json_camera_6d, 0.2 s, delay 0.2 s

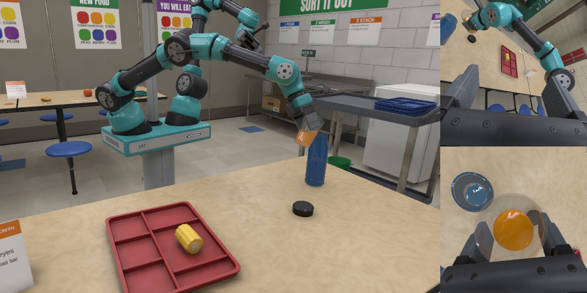R 300 -67 1059, 38 92 -2, 14 -8 -99, 67. L 130 -440 1349, 6 52 -85, -73 -56 -40, 94. Camera 500, 2 -95 -32
{"right": {"position": [0.300, -0.067, 1.059], "rotation": [0.914, -0.371, 0.164, 0.142, -0.084, -0.986], "gripper": 0.067}, "left": {"position": [0.130, -0.440, 1.349], "rotation": [0.681, -0.646, -0.345, -0.730, -0.558, -0.395], "gripper": 0.094}}

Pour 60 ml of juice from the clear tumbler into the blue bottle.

{"right": {"position": [0.306, -0.067, 1.059], "rotation": [0.911, -0.354, 0.211, 0.185, -0.107, -0.977], "gripper": 0.057}, "left": {"position": [0.130, -0.441, 1.349], "rotation": [0.680, -0.647, -0.345, -0.730, -0.558, -0.395], "gripper": 0.094}}
